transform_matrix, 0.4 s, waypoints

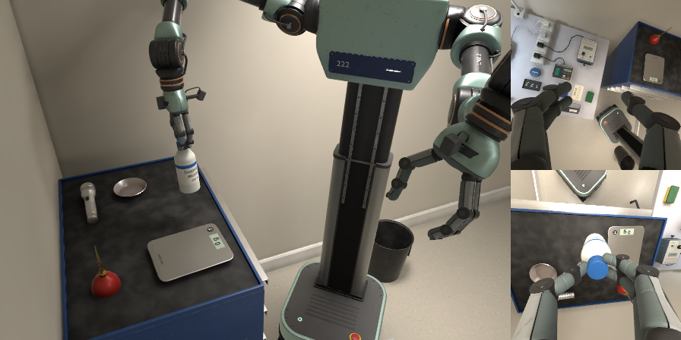R 440 -424 251, 9 14 -99, 63 76 16, 19, tips 0 -18 144, 12 17 146, -12 19 146. L 716 172 406, 28 -38 -88, -57 -80 16, 72, tips 0 47 146, 12 -43 147, -12 -43 147. Camera 1272 130 808, -77 -32 -55, -38 92 1
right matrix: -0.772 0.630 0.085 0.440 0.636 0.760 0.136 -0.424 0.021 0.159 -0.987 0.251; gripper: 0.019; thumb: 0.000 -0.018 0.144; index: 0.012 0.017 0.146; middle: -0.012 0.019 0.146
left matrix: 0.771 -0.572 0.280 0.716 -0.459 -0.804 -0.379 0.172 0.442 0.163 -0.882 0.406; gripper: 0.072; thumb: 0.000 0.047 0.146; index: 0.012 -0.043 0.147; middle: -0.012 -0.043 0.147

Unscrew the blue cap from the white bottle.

right matrix: -0.771 0.597 0.222 0.426 0.635 0.697 0.333 -0.342 0.045 0.398 -0.916 0.220; gripper: 0.004; thumb: 0.000 0.003 0.135; index: 0.012 0.001 0.140; middle: -0.012 0.000 0.139
left matrix: 0.616 -0.738 0.276 0.688 -0.544 -0.652 -0.529 0.144 0.570 0.175 -0.803 0.364; gripper: 0.075; thumb: 0.000 0.047 0.145; index: 0.012 -0.046 0.147; middle: -0.012 -0.046 0.147
